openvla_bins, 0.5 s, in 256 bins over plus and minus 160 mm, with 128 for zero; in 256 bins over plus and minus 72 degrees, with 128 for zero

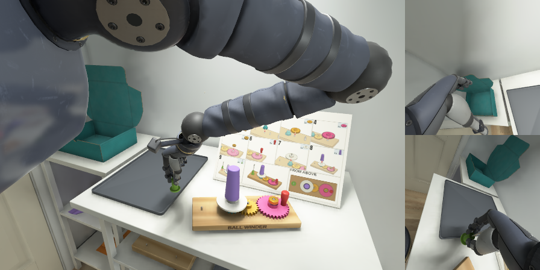R -86 133 654, 0 92 38, -58 -31 75, 8, tips 14 35 124, 24 56 126, 6 61 125, -10 42 56, -22 42 51. L -323 -370 697, 0 92 39, 1 39 -92, 96, tips 15 12 123, 21 -106 124, 4 -106 125, -13 -107 122, -28 -104 102. Camera 476, 0 -92 -39

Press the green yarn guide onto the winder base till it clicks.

188 148 100 128 145 135 0 128 128 128 128 128 128 128 128 128 128 128 128 128 128 128 128 128 128 128 128 128 255 128 128 128 128 128 128 128 128 128 128 128 128 128 128 128
